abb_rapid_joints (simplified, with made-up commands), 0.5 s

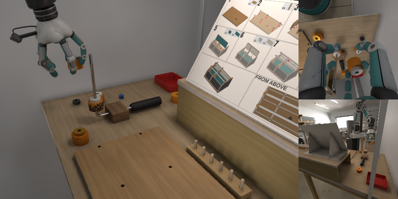R joints 3 12 122 -5 34 15, 543 -36 197, 21 -6 -98, 95 -24 22, 78, tips 0 -46 147, 44 -14 147, 28 38 147, -28 38 146, -44 -14 147. Torso joints 672. Base. Camera -90 -503 455, 85 26 -45, 29 -96 0
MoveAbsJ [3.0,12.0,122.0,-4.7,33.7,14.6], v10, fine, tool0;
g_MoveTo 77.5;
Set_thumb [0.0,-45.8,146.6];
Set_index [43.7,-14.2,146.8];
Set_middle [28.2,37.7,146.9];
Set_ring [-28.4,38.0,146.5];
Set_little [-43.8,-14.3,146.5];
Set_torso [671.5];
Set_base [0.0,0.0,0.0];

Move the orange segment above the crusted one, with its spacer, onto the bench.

MoveAbsJ [-1.0,26.8,121.8,-10.0,19.1,24.1], v300, fine, tool0;
g_MoveTo 62.3;
Set_thumb [0.0,-46.0,146.7];
Set_index [44.1,-14.3,146.9];
Set_middle [20.2,36.7,145.9];
Set_ring [-20.4,35.9,145.5];
Set_little [-43.5,-14.1,146.8];
